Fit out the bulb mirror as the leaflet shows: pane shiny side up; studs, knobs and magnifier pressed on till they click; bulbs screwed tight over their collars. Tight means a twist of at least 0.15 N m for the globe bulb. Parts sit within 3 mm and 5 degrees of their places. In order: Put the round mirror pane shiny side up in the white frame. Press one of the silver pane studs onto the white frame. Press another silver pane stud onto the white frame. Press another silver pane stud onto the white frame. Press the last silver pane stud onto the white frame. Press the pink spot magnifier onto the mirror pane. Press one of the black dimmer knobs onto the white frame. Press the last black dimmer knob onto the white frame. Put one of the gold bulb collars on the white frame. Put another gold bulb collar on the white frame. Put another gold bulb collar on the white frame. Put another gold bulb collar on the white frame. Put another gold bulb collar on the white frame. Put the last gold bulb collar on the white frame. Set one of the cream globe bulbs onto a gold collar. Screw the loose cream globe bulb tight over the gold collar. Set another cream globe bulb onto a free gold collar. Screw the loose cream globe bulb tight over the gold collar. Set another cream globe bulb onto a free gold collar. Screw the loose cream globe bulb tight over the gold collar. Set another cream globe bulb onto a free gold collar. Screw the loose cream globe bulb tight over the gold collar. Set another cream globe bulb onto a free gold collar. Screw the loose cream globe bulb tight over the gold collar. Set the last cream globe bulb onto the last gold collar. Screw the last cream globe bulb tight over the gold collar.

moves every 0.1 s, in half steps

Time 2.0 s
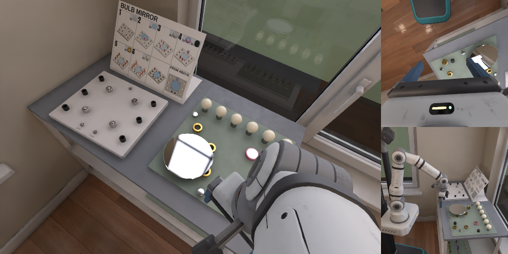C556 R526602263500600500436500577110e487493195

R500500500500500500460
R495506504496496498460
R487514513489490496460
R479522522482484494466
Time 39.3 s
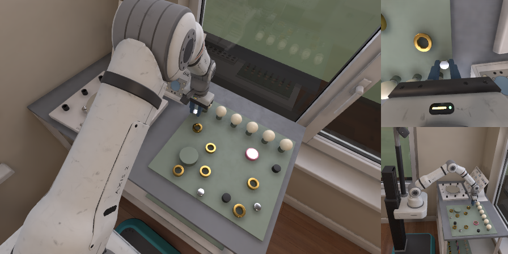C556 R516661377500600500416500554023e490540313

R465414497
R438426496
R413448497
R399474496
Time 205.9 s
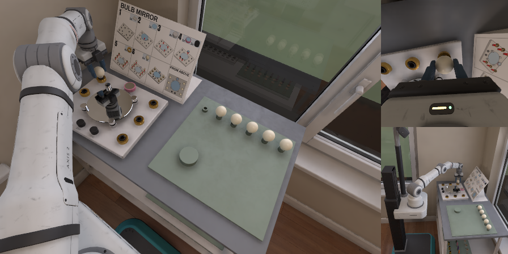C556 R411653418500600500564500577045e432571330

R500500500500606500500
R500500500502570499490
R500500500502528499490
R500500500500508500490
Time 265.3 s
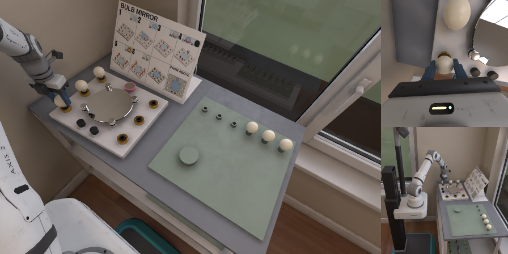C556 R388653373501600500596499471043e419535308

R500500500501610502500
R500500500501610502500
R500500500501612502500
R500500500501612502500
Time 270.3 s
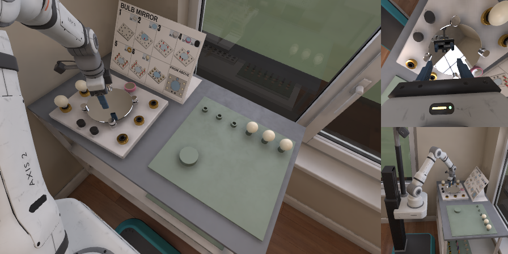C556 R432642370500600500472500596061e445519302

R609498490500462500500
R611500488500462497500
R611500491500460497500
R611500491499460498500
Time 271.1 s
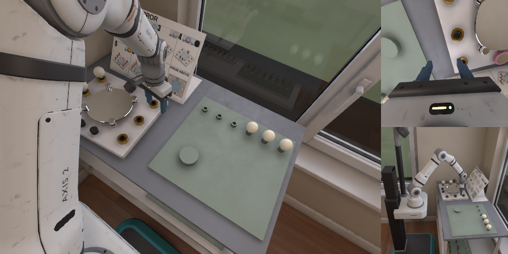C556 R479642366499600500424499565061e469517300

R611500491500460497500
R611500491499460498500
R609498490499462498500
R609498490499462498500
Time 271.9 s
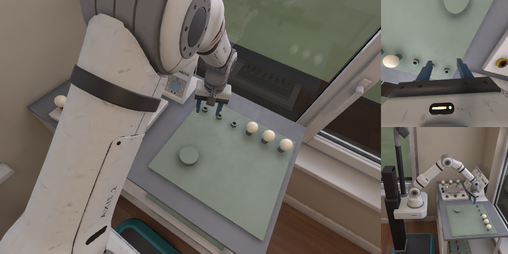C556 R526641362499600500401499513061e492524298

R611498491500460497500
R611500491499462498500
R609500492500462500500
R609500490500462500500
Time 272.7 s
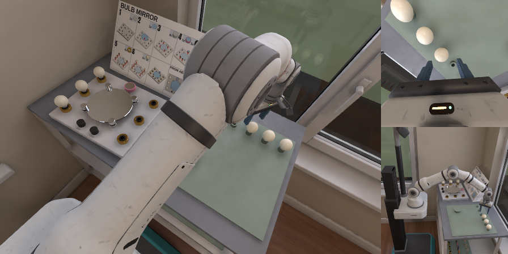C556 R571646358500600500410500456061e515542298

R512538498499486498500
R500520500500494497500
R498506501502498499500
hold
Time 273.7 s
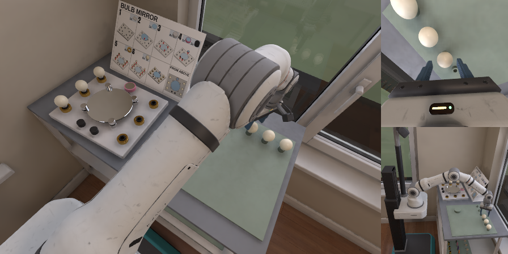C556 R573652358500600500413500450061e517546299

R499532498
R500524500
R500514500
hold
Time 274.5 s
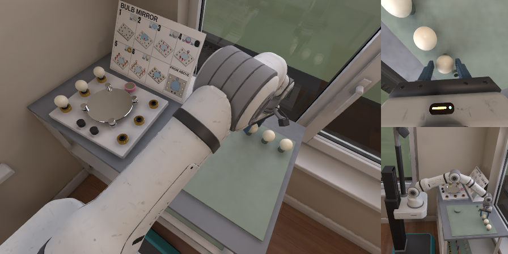C556 R573658358500600500413500450055e518549300

R499500498500500500460
R500498500500500500460
R500498500500500500490
R500494500500498500490
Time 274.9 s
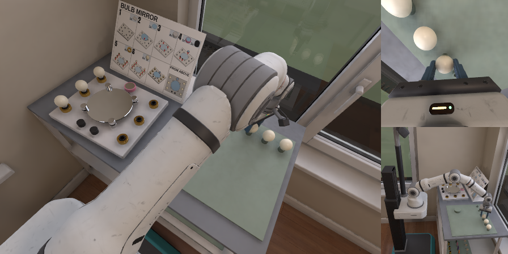C556 R573658358500600500413500450044e518549300

R497468500500488500490
R493440501500478500500
R477420506500470500500
R456420509500464500500
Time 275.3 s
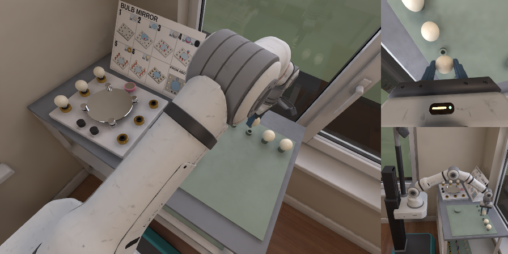C556 R571647358500600500421500438044e515542298

R433440518500462500500
R413464523498462501500
R405484525497462500500
R403494526500462500500
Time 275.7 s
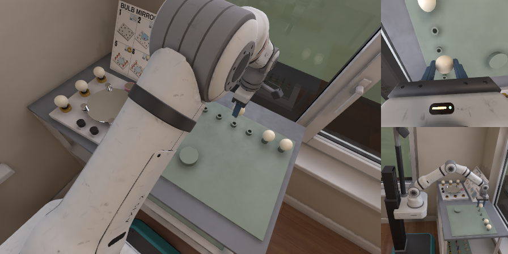C556 R554638363500600500442500419044e505532298

R402498525500462500500
R400500526500462500500
R402500527500462500500
R403500526501462502500
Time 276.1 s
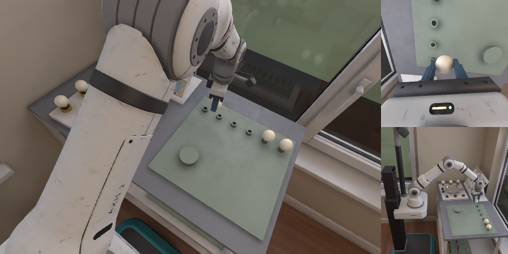C556 R530638369501600500470501404044e494527301

R402500525500464503500
R400500526498464501500
R402498527500462500500
R403498526500462500500
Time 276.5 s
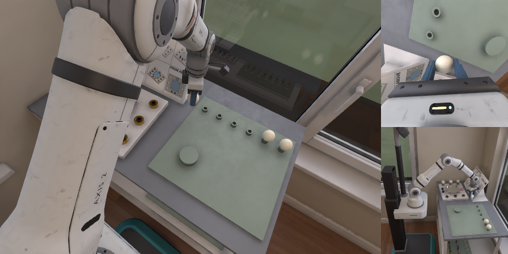C556 R509638375500600500498500400044e483524303

R402500525500462500500
R400500526500462500500
R402500527501462502500
R403500526501462502500
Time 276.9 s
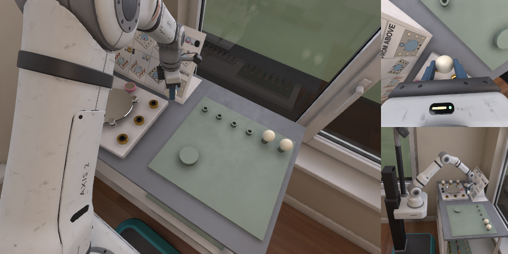C556 R488638380500600500526500403044e473524306

R409510524500464500500
R418520522500466500500
R443532515500474500500
R471536508500480500500
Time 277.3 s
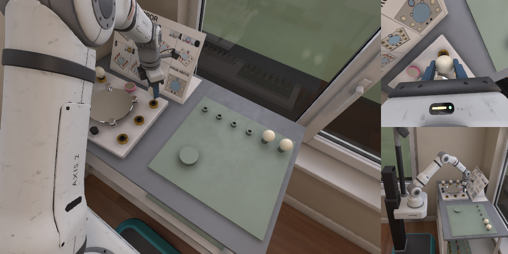C556 R474643384501600500547500412044e465526310

R490526503
R498512501
R500502500501500502500
hold
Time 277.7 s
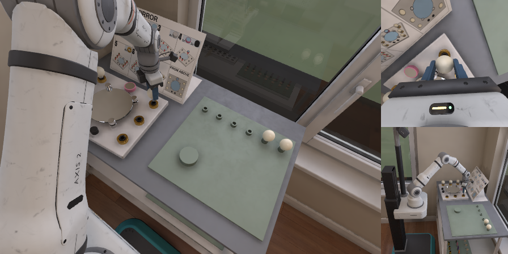C556 R473646385500600500549500413044e464528312

hold
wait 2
R499510498
R498520497
R496522498
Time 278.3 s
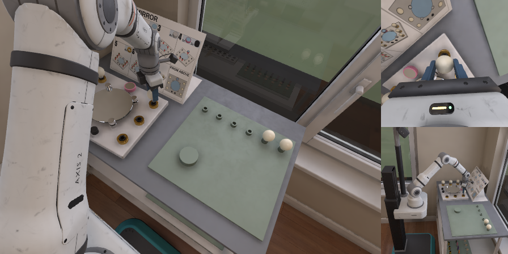C556 R473647384500600500549500413044e465529312

R497518500
R499514498
R500514500500506500500
R499510498500544500500
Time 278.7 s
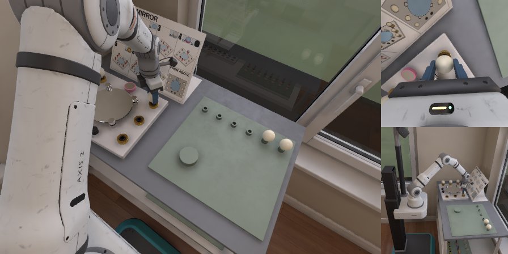C556 R473651384500600501548501412044e465531313

R499510498498584501500
R499510498498604501500
R499510498498608501500
R499510498498608501500
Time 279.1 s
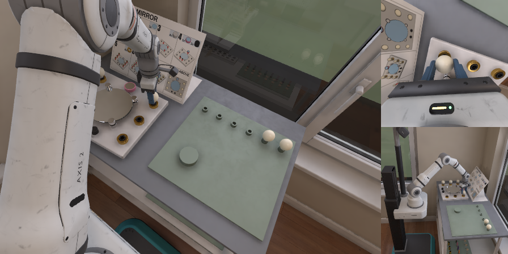C556 R473651384500600500482501402044e464531314

R499510498500608503500
R499510498501608502500
R499510498498608501500
R499510498498608501500
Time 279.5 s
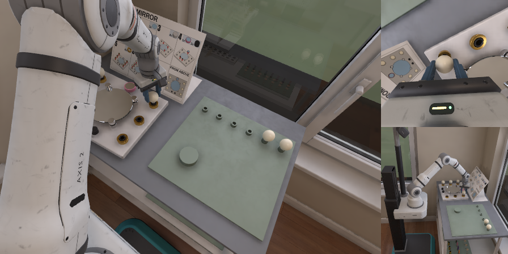C556 R473651384500600501418501443044e465531314

R499510498498608501500
R499510498500608503500
R499510498500608503500
R499510498500608503500
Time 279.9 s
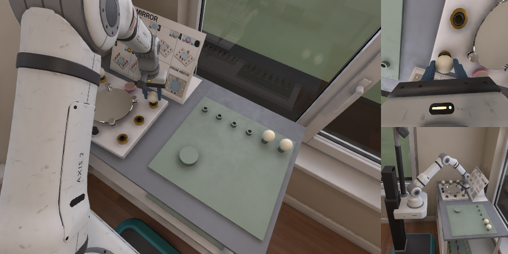C556 R473651384501600501402501518044e464531314

R499510498500608503500
R499510498500608503500
R499510498500608503500
R499510498500608503500
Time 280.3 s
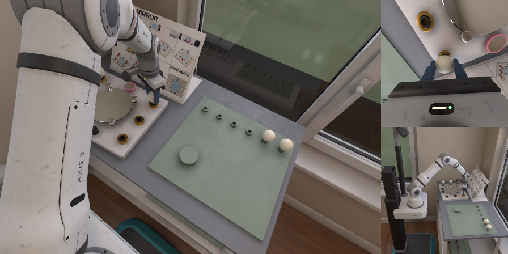C556 R473651384501600500435500576043e464531314

R499510498501608502500
R499510498501608502500
R499510498501608502500
R499508498501610502500
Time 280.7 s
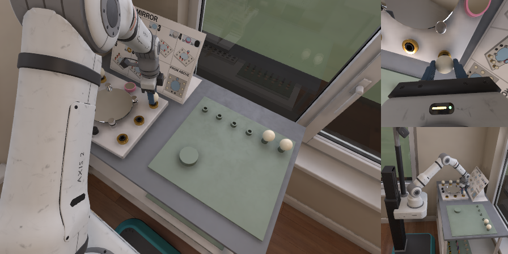C556 R473651384500600500518500598043e465531314

R499508498501610502500
R499508498501608502500
R499508498501608502500
R499508498500608500500
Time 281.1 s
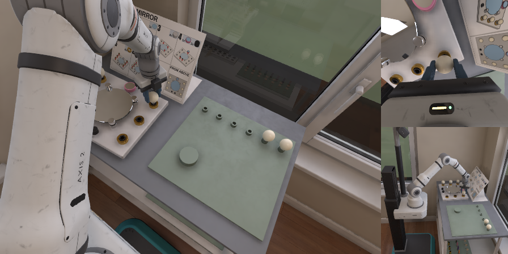C556 R473651384500600500583500556043e465531314

R499508498500602500514
R499508498500566500500
hold
R500500500500504500500
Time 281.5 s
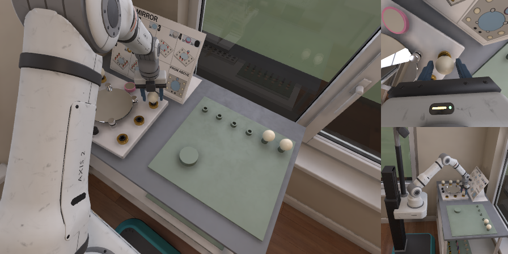C556 R472653384500600500599500511057e465532314

R500496500500492500500
R500498500500454500500
R500500500500412500500
R499500498500392500500
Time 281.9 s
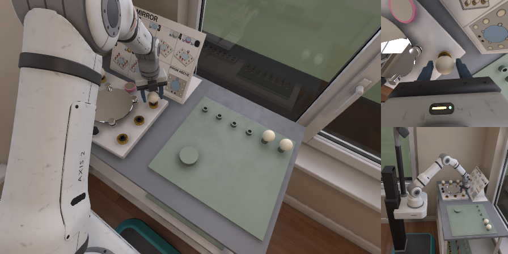C556 R472652384500600500594500533057e465531314

R500500500500388500500
R500500500499388498500
R502500499499388498500
R500500500500386500500
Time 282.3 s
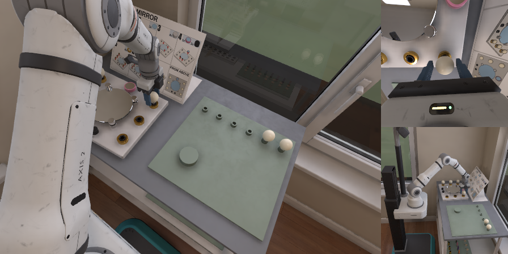C556 R472652384500600500540500592057e465532314

R500498500500386500500
R500498500500388500500
R499500498500388500500
R500500500500388500500
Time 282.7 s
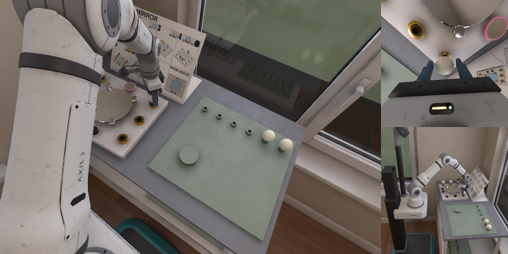C556 R472652384500600500450500587057e465531314

R500500500500388497500
R500500500500388497500
R500500500500388500500
R500500500500388500500
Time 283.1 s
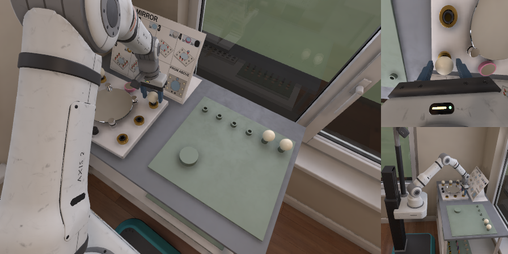C556 R472652384500600500402500522057e465531314

R500500500499388498500
R499498498499386498500
R500500500500386500500
R502500499500388500500
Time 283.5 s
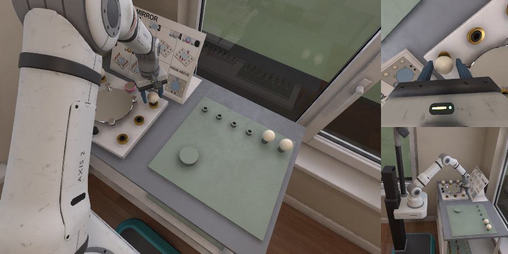C556 R472652384500600500418500442057e465532314

R500500500500388497500
R500498500500388497500
R500500500500388500500
R500500500500388500500
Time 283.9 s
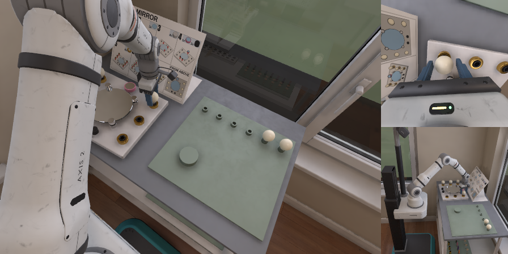C556 R472652384500600500477500403057e465531314

R500500500500388500500
R499498498499388498500
R500500500499388498500
R500500500500388500500
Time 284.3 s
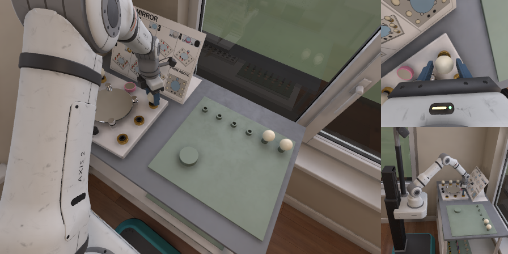C556 R472652384500600500564500423057e465532314

R500500500500394500460
R500498500502430499460
R500500500500468500460
R500500500500492500460
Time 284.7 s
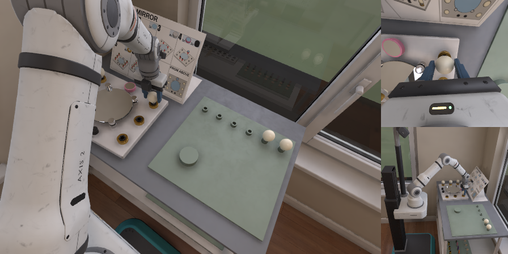C556 R472652384500600500594500466045e465532314

R500500500500500500460
R500500500500500500490
R500500500500500500490
R500500500500500500490
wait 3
R500500500500546500500
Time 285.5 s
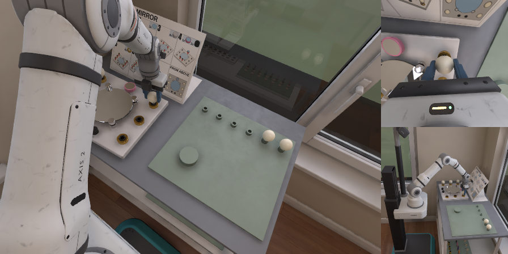C556 R473652384500600500594500467043e465532314

R500500500501592502500
R500500500501612502500
R500500500501614502500
R500500500501614502500
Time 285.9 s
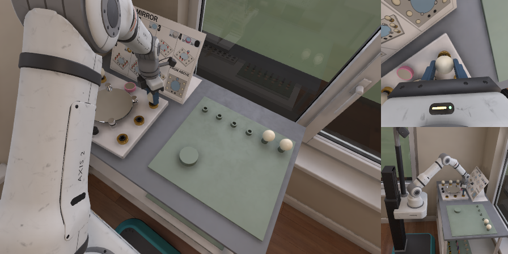C556 R472652384500600500547500412043e465532314

R500500500501612502500
R500500500501612502500
R502502499501614502500
R502502499501614502500
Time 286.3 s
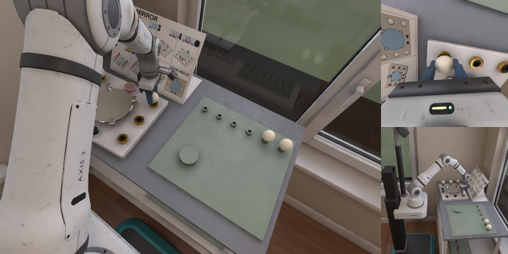C556 R472652384500600500466500406043e465532314

R502502499500614500500
R500502497500612500500
R500502497500612500500
R500502497500614500500
